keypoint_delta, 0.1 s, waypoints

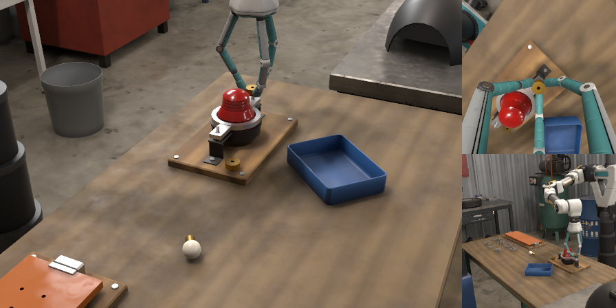R 37 493 1079, 0 100 0, 98 0 -21, 19, tips 0 -16 199, 13 8 199, -14 9 199. Camera 577, 0 51 86, 100 1 0

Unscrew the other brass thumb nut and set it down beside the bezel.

R500497500514500498487500503t500516495i481486491m518487492
